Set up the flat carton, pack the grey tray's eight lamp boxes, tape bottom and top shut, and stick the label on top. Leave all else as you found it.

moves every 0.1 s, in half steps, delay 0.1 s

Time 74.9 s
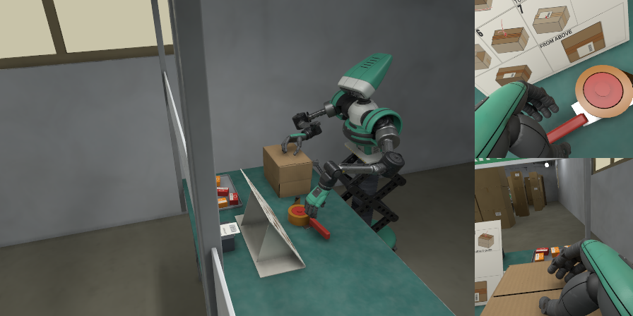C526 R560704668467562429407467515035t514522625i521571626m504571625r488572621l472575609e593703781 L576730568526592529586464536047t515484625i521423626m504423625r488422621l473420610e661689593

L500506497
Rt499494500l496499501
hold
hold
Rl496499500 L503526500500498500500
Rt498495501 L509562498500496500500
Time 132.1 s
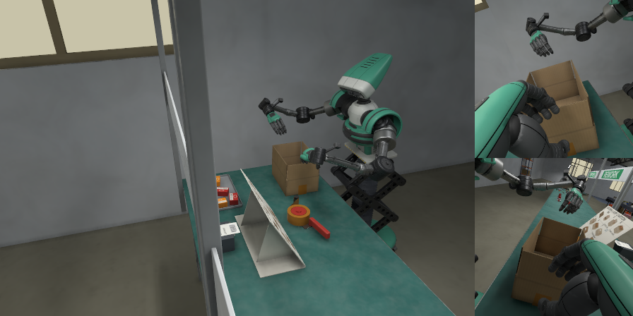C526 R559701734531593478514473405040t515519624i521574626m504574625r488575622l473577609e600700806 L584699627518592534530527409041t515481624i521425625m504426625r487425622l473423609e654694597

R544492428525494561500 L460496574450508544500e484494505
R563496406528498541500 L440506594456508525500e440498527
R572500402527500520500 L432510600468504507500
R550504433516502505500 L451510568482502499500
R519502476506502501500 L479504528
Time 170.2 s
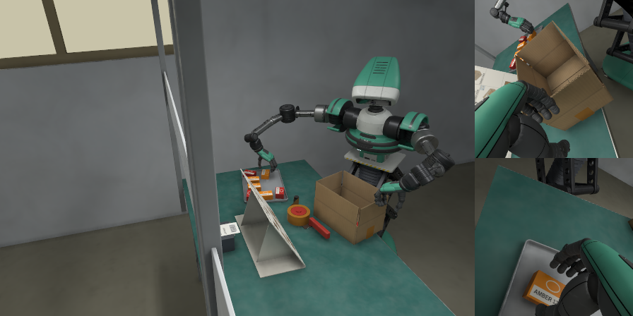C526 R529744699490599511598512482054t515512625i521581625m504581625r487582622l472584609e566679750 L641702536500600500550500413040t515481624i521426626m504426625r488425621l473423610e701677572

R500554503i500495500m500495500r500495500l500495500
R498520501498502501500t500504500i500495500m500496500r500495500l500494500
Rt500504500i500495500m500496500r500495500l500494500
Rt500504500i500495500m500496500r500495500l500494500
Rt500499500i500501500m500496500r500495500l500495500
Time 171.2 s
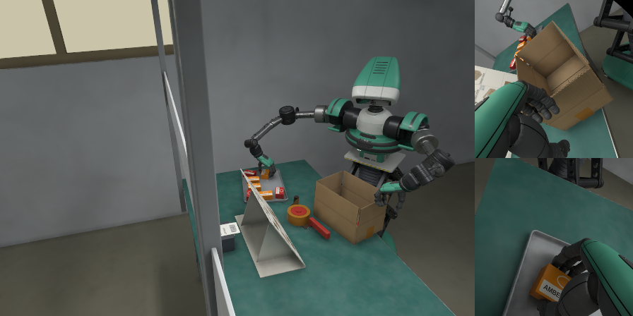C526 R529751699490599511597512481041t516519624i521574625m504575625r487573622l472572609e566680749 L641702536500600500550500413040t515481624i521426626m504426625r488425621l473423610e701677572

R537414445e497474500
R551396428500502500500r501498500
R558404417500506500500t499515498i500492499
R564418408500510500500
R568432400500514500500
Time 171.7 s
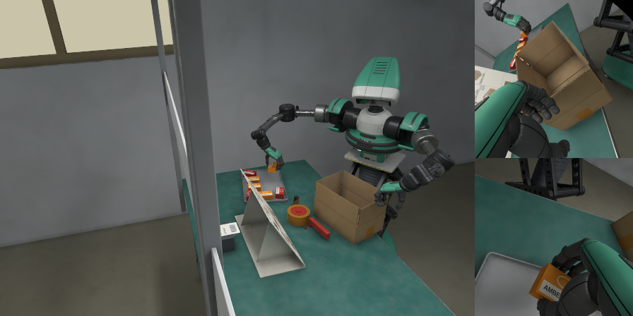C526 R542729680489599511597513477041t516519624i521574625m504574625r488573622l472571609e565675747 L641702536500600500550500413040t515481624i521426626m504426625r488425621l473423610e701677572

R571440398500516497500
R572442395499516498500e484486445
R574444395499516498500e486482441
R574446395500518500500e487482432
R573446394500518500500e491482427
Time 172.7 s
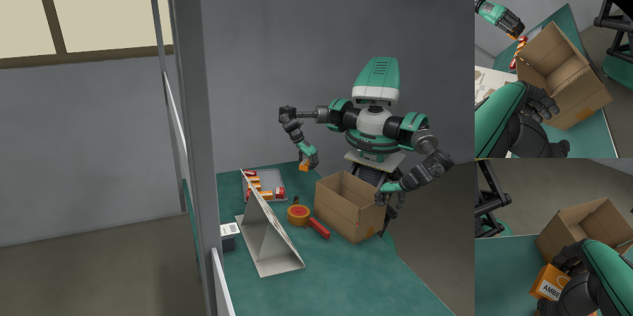C526 R577702629494599515586512451041t516519625i521574625m504574625r488573622l472571609e561667714 L641702536500600500550500413040t515481624i521426626m504426625r488425621l473423610e701677572

R575466390498530501500e525474412
R577474389497534500500e530476413
R577484386497540500500r500497499l501499500e537476415
R576494387497542500500e542480419
R572522392498542501500e546488424
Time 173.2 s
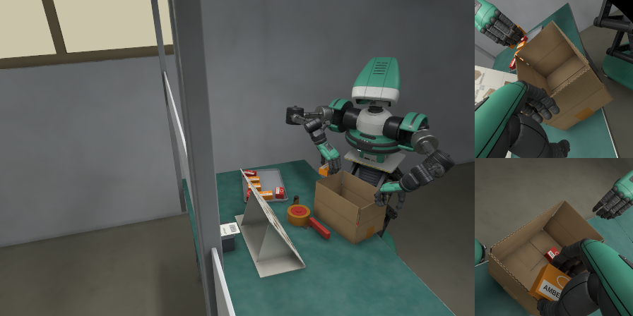C526 R599694598499599516566513426041t516519625i521574625m504574625r487573622l473571609e571659687 L641702536500600500550500413040t515481624i521426626m504426625r488425621l473423610e701677572

R564556405498538501500
R541592435497526502500
R519622466496514501500
R502640489497506500500e495558496
R497642500e494558499
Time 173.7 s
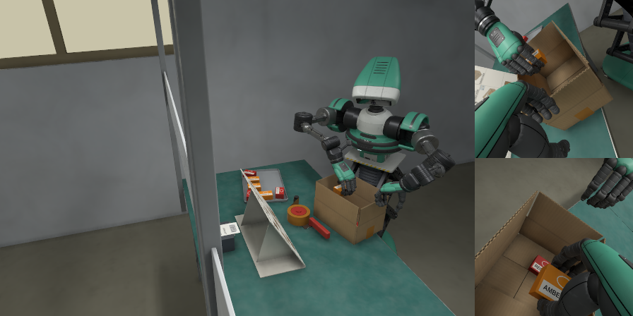C526 R609718583502599516550513414041t516518625i521574625m504574625r487573622l473571609e576667676 L641702536500600500550500413040t515481624i521426626m504426625r488425621l473423610e701677572

R497642502e499562498
R500636503e503564498
R500608500
R498580501
R498542501
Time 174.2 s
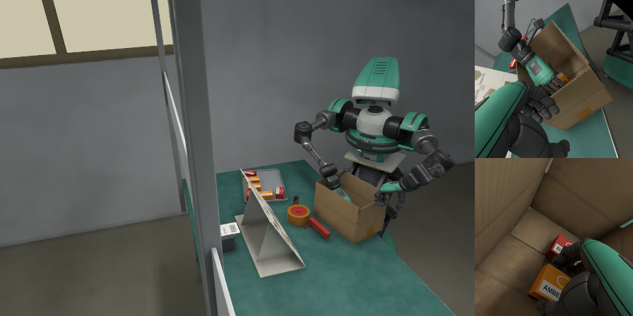C526 R609749583502599516550513414041t516518625i521574625m504574625r487573622l473571609e578681675 L641702536500600500550500413040t515481624i521426626m504426625r488425621l473423610e702677572

hold
R500500500
hold
Rt499511498i500494499m499498500r500498500
Rt500504500i500498500m500499500r500499500l500499500
Rt500499500i500501500m500501500r500501500l500501500
Rt500499500i500501500m501501500r500501500l500502500
Rt500499500i500502500m500502500r500502500l500503500
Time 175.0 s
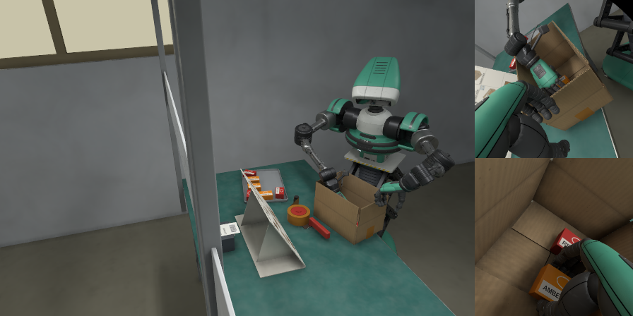C526 R609751583502599515550512414043t516517625i521575625m504575625r487574622l473572609e578683675 L641702536500600500550500413040t515481624i521426626m504426625r488425621l473423610e701677572

Rt500498500i500503500m500503500r500503500l500503500
Rt500494500i500506500m500506500r500507500l500507500
Ri500506500m500507500r500508500l500508500
Rt499496500l500507500
Rt499499500l500505500
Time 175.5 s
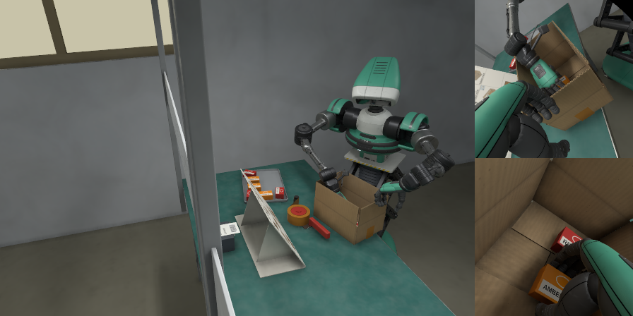C526 R609751583502599515550512414056t516511625i521582625m504582625r487582622l473581609e578682675 L641702536500600500550500413040t515481624i521426626m504426625r488425621l473423610e701677572

Rl500504500
hold
R501498502
R501488502
R500470500
R500436500m500499500
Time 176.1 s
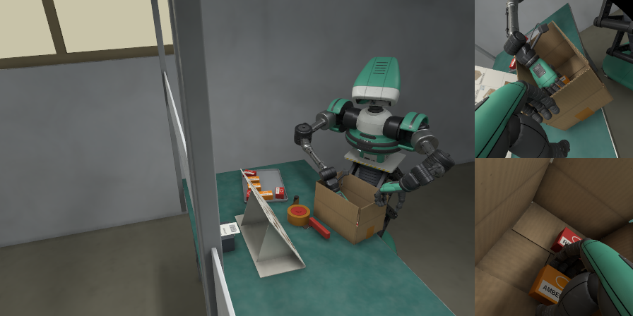C526 R609748583502599515550512414057t515511625i521582625m504583625r487583622l473585609e577681676 L641702536500600500550500413040t515481624i521426626m504426625r488425621l473423610e701677572

R498404501e491450504
R500378500e492436506
R501366502e496436505
R501362502e502438503
R496362505500502500500e504438505
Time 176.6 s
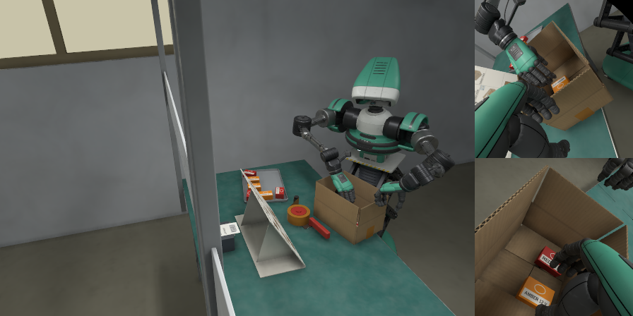C526 R609718583502599515549512414056t515511625i521582625m504582625r487583622l473585609e576667677 L641702536500600500550500413040t515481624i521426626m504426625r488425621l473423610e701677572

R479372523500512497500e491442524
R458390544499524496500e472454556
R433428572498538491500e452470593
R415464593496548488500e443486624
R406496605498552487500e448502638
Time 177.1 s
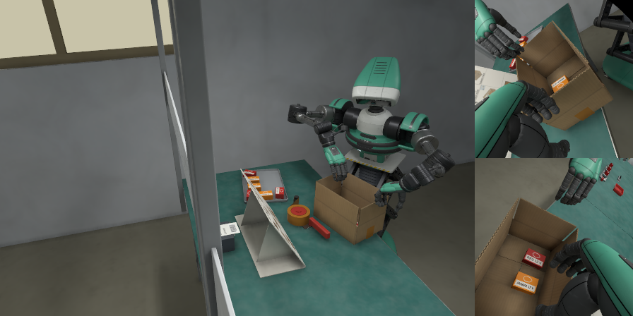C526 R600695593508599512532509406056t515511625i521582625m504582625r487583622l473585609e571657688 L641702536500600500550500413040t515481624i521426626m504426625r488425621l473423610e701677572

R404510606497548490500e462510640
R406522605498542491500e476518632
R407526603498534491500e488526628
R409530602498526494500e499528620
R409534602499522496500
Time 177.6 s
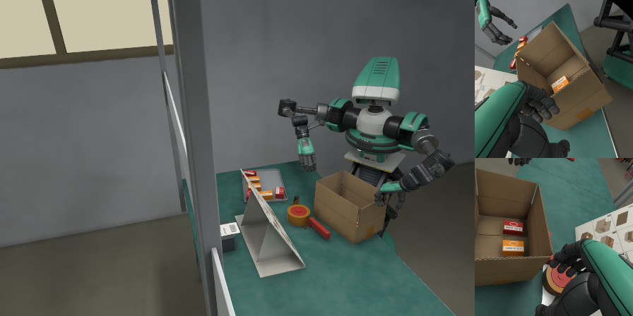C526 R573700622521598502493504400056t515511625i521582625m504582625r487583622l473585609e561661729 L641702536500600500550500413040t515481624i521426626m504426625r488425621l473423610e701677572

R409534602498518497500
R409534599498518497500
R410536601499516498500
R410536601500516497500
R410534601498518497500
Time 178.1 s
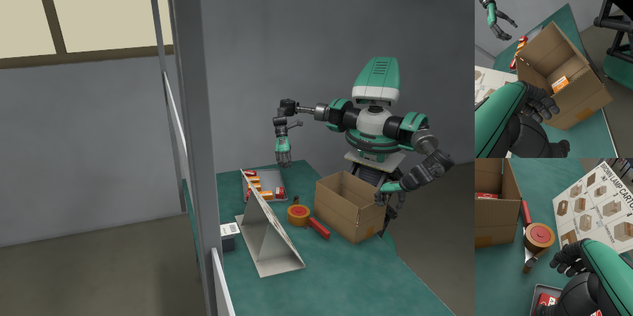C526 R552708646523597497479502402056t515511625i521582625m504582625r487583622l473585609e566668750 L641702536500600500550500413040t515481624i521426626m504426625r488425621l473423610e701677572

R409534599498518497500
R409534599499518498500
R410536601499516498500
R412540600498516497500
R414546596498514497500
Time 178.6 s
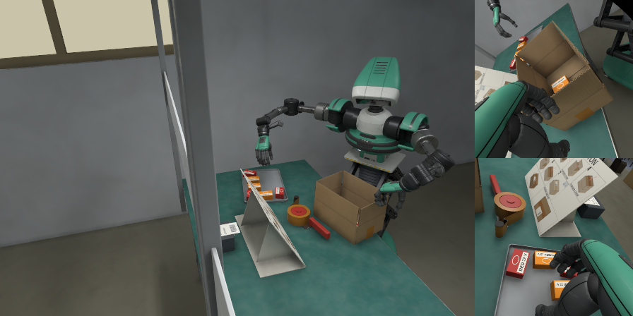C526 R527718674525596490463500407056t515511625i521582625m504582625r487583622l473585609e575672766 L641702536500600500550500413040t515481624i521426626m504426625r488425621l473423610e701677572

R419560589499512498500
R425576583500508500500
R431592576500504500500
R442594566
R463562540
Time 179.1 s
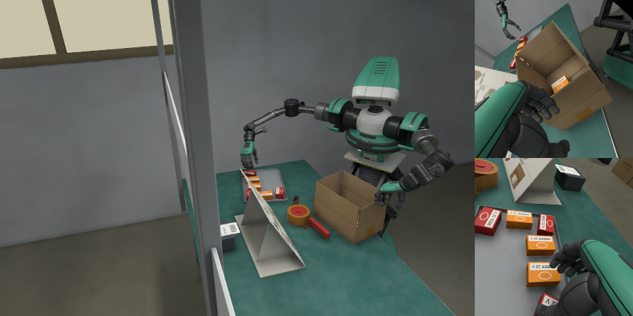C526 R510736693526596488457500410056t515511625i521582625m504582625r487583622l473585609e575674766 L641702536500600500550500413040t515481624i521426626m504426625r488425621l473423610e701677572

R486524515
R500500500
hold
hold
hold
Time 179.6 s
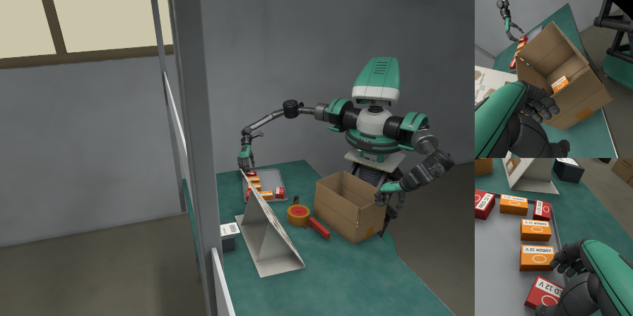C526 R506741696525596488457500410056t515511625i521582625m504582625r487583622l473585609e573675764 L641702536500600500550500413040t515481624i521426626m504426625r488425621l473423610e701677572

R496506505500490500500
R493516510500480500500
R494538509500482500500
R497554502
R500542500
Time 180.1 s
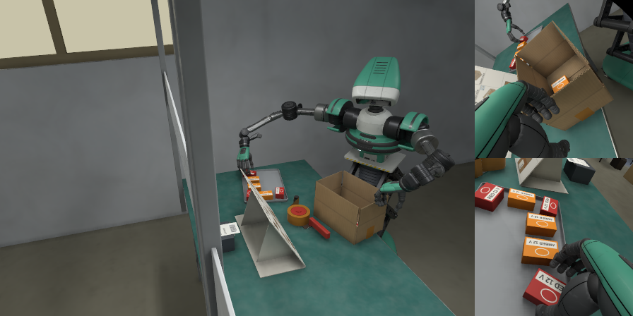C526 R505748698526596491466500406056t515511625i521582625m504582625r487583622l473585609e570678759 L641702536500600500550500413040t515481624i521426626m504426625r488425621l473423610e701677572

hold
R501500502
hold
Rt500502500i500497500m500497500r500497500l500497500
Rt500504500i500495500m500495500r500495500l500495500
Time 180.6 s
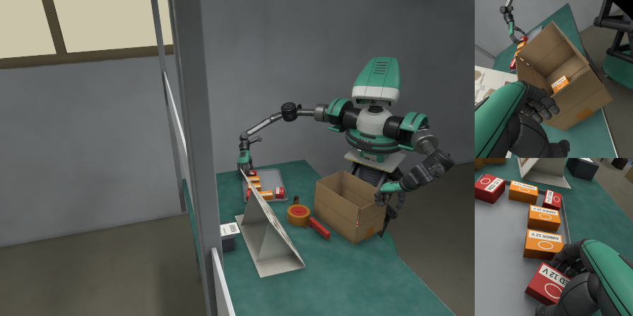C526 R505750698526596491466500406056t515511625i521582625m504582625r487583622l473585609e570678758 L641702536500600500550500413040t515481624i521426626m504426625r488425621l473423610e701677572

Ri500495500r500495500
Rt500504500i500495500m500495500r500495500l500496500
Rt500504500i500495500m500495500r500495500l500495500
Rt500504500i500495500m500495500r500495500
Rt500504500i500495500m500495500r500494500l500496500
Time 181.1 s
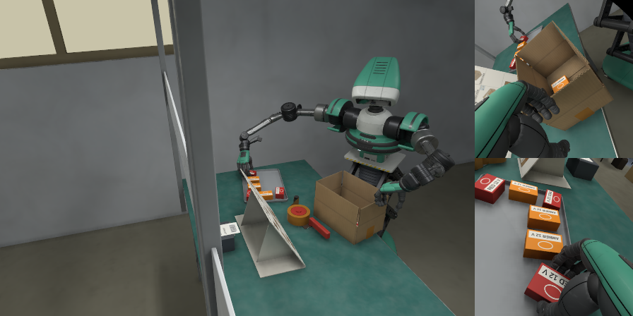C526 R505750698526596491466500406044t515516625i521575626m504574625r487575622l473577609e570678758 L641702536500600500550500413040t515481624i521426626m504426625r488425621l473423610e701677572

Rt500500499i499500500m500495500r500494500l500496500
Rt500504499i500498500m499500500r500495500l500494500
Rt500511498i500496499m500500499
Rt501517497i500492498m500499499
Rm500497499r500497499
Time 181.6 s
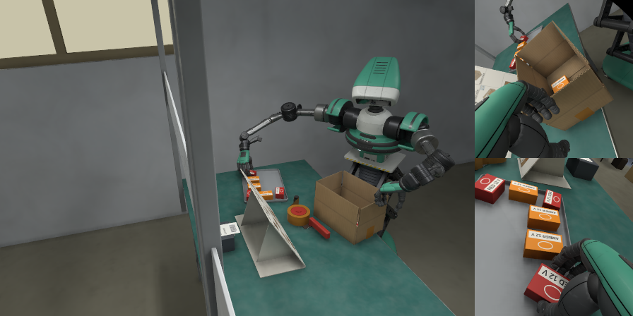C526 R505750698526596491466500406041t516517624i521574625m504573625r487570622l473570609e570678758 L641702536500600500550500413040t515481624i521426626m504426625r488425621l473423610e701677572

Ri500491498m500496499
Rt500515498
hold
Rr501497499
hold
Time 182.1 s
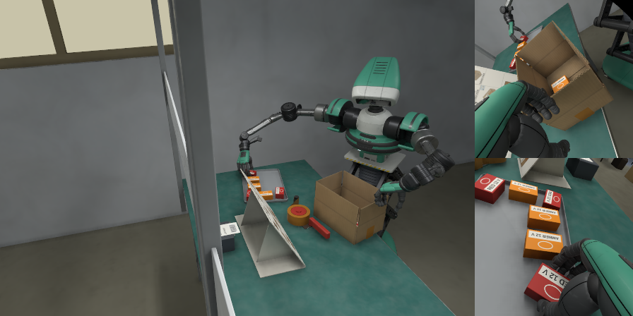C526 R505750698526596491466500406040t516517624i521573625m504572625r487570622l473570609e570678758 L641702536500600500550500413040t515481624i521426626m504426625r488425621l473423610e701677572

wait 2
Re499492498
hold
R499498498e496488495
Re495486494
hold
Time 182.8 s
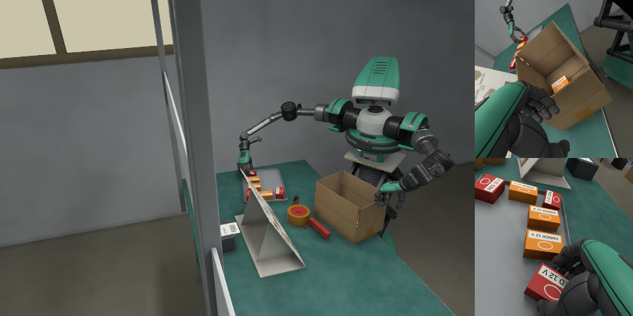C526 R505750698526596491466500406040t516517624i521573625m504572625r488570622l473570609e569676757 L641702536500600500550500413040t515481624i521426626m504426625r488425621l473423610e701677572

Re498488497
hold
hold
hold
R528460477t499515498i499492499r500498499
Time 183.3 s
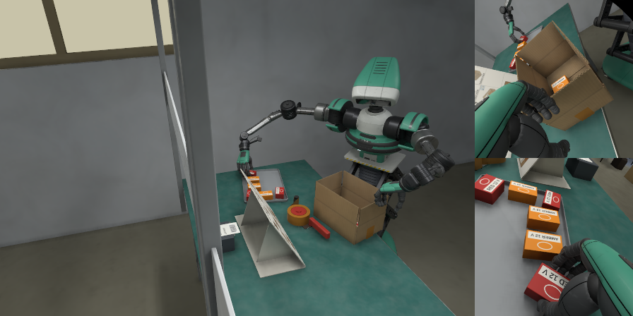C526 R505750698526596491466500406040t516517624i521573625m504572625r488570622l473570609e569674757 L641702536500600500550500413040t515481624i521426626m504426625r488425621l473423610e701677572

R552418452
R568398434500498500500
R573408431500496500500
R577424423500492500500
R583436417500490500500
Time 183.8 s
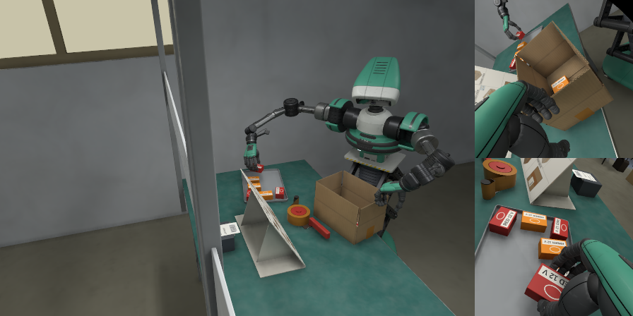C526 R520731684526596491468500405040t515518625i521573625m504572625r487570621l473570609e575673766 L641702536500600500550500413040t515481624i521426626m504426625r488425621l473423610e701677572

R587446413500486500500
R590452413499486498500
R592454412499486498500
R592456412500486500500
R591456411500484500500e474476457
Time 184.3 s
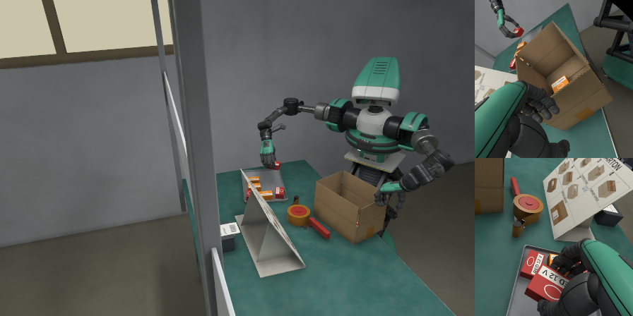C526 R542718662527596494479500402040t515518625i521573625m504572625r487570621l473570609e572670761 L641702536500600500550500413040t515481624i521426626m504426625r488425621l473423610e701677572

R591456411499484498500e469468448
R591456411499486498500e473464440
R592456412500486500500e474466435
R592454412500486500500e477464428
R590456413499486498500e481462420
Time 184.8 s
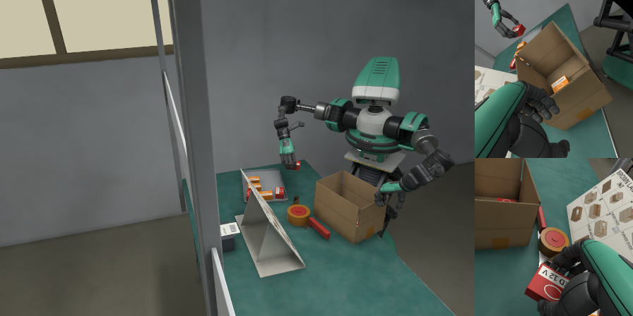C526 R566707639527596499493501400040t515518625i521573625m504572625r487570621l473570609e565661745 L641702536500600500550500413040t515481624i521426626m504426625r488425621l473423610e701677572

R591458411499486498500e486458413
R591460411499484498500e491460404
R594466408500480500500e497466398
R594474408498478501500e505470392
R595480407497476500500e513476386
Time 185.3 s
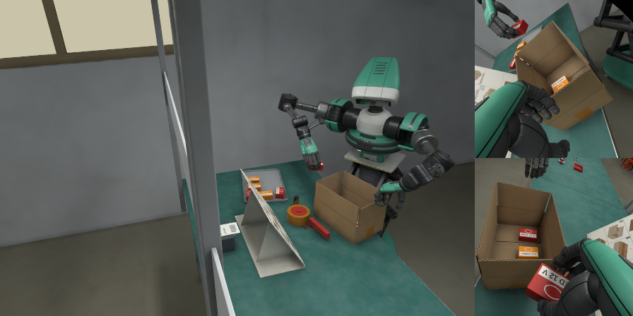C526 R590697616528596503508501400040t515518625i521573625m504572625r487570621l473570609e563651719 L641702536500600500550500413040t515481624i521426626m504426625r488425621l473423610e702677572

R595488407499474498500e519492381
R595492407499472498500e528500380
R595496407499472498500e538506380
R594496405497472500500e551508378
R594502405498472501500e564516381
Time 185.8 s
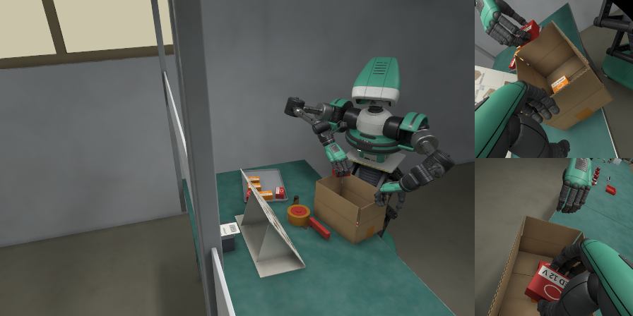C526 R612695595527596509529501404040t515517625i521573625m504572625r487570621l473570609e569650694 L641702536500600500550500413040t515481624i521426626m504426625r488425621l473423610e701677572

R587530413498472501500e568530390
R574560425497476500500
R549596452497486500500t499515497r500499500
R522620476497494500500
R502632493e500564487
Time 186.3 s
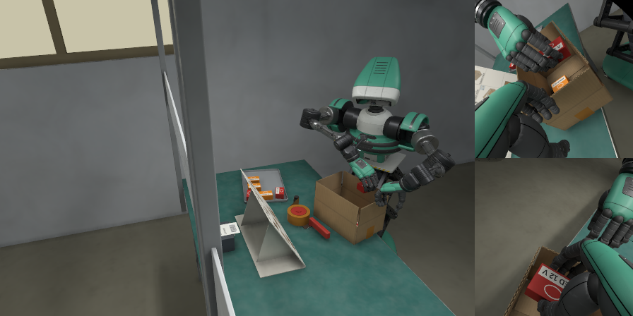C526 R633705575524596515549501413040t515518625i521573625m504572625r487570621l473570609e585659669 L641702536500600500550500413040t515481624i521426626m504426625r488425621l473423610e702677572

R497634500e500564493
R496634501e504566492
R498628501e508568494
R500604500e512556493
R500574500e511540494
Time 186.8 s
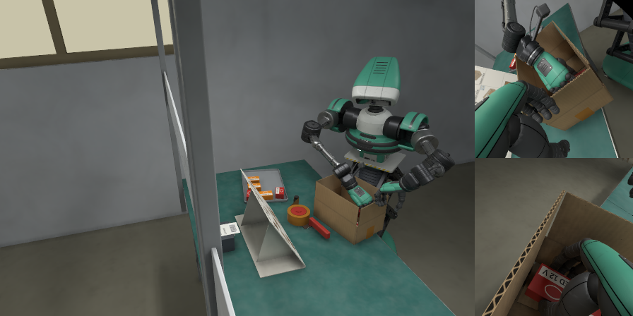C526 R633739574524596514550500413040t514518624i521573625m504572625r487571622l473570609e586677666 L641702536500600500550500413040t515481624i521426626m504426625r488425621l473423610e701677572

R498538501
R500514503500500500500
hold
Rt501515497m501496499r500497499
Rt501511498i500493499m501497499r500498500
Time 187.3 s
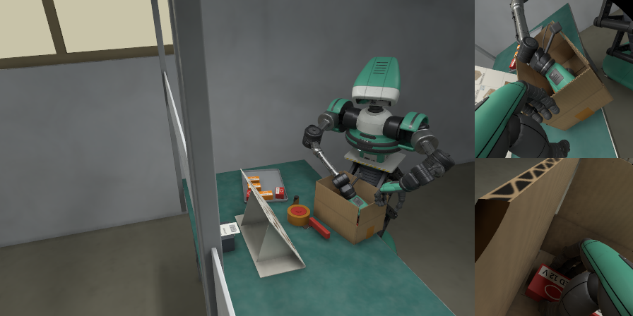C526 R633749574524596514550500413040t515518624i521573625m505572625r487571622l473570609e588682665 L641702536500600500550500413040t515481624i521426626m504426625r488425621l473423610e701677572

Rt500504500i500498500m500499500r500499500
Rt500499500i500501500m499501500r500501500l500501500
Ri500501500m499502500r500502500l500502500
Rt500499500i500502500m500502500r500503500l500503500
Rt500498500i500503500m500503500r500503500l500503500
Rt500495500i500506500m500506500r500507500l500507500
Rt500495500i500507500m500507500r500509500l499512500
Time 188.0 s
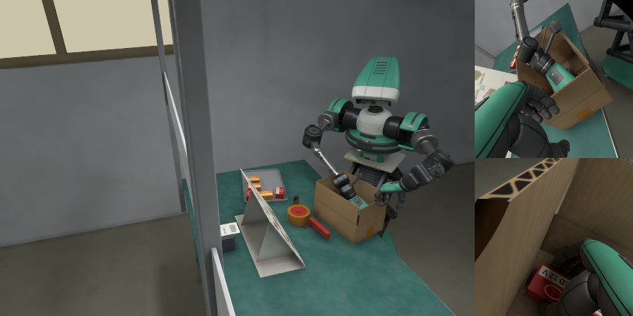C526 R633749574524596514550500413048t514514625i521578626m504577625r487575622l473574609e588682665 L641702536500600500550500413040t515481624i521426626m504426625r488425621l473423610e701677572

Rt500497500i500505500
Rm500503500
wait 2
R500498500
R500488500
R500470500
